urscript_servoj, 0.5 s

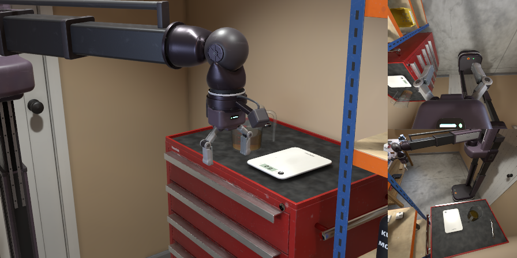R joints -22 182 221 0 -90 22, 868 332 281, 0 0 -100, 0 -100 0, 70. Torso joints 936. Camera 1535 -167 614, -80 51 -31, 55 84 -3
servoj([-0.3851, 0.182, 0.221, 0.0000, -1.5709, 0.3851])
rq_move(1)
set_torso([0.936])

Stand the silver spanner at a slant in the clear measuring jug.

servoj([-0.4195, 0.170, 0.208, 0.0042, -1.5522, 0.3878])
